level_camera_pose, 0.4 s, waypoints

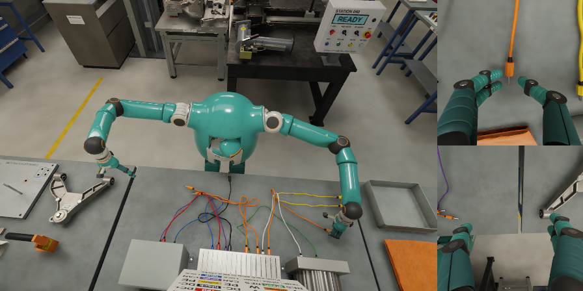R -487 896 495, -1 100 1, -100 -1 7, 126, tips 0 -75 146, 12 74 147, -12 74 147. L 573 1103 296, 8 100 -5, 46 1 89, 25, tips 0 22 146, 12 -21 146, -12 -21 146. Base. Camera 1972, 0 80 60, 100 0 0
R378724374499600501400499507126t500500500i500500500m500500500 L643776324508600495546501589025t500500500i500500500m500500500 B500500500

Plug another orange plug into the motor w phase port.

L640783325508600495546500589026
